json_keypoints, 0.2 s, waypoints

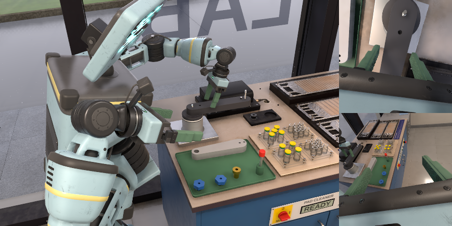R 136 -364 449, 90 10 -42, 13 -99 4, 110. L 518 144 149, -32 5 -95, 17 98 0, 67. Base. Camera -124 -922 860, 33 78 -52, 91 -42 -5
{"right": {"points": [28.0, -376.7, 499.8, 127.6, -300.0, 446.6, 144.5, -428.8, 451.4]}, "left": {"points": [556.0, 137.8, 262.5, 525.4, 186.9, 148.8, 510.3, 101.5, 149.1]}, "base": [0.0, 0.0, 0.000]}

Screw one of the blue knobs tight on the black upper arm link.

{"right": {"points": [27.6, -376.9, 500.1, 127.2, -300.4, 446.7, 144.0, -429.2, 451.6]}, "left": {"points": [548.3, 120.2, 289.6, 516.8, 169.8, 176.5, 501.7, 85.3, 176.2]}, "base": [0.1, -0.4, 0.000]}
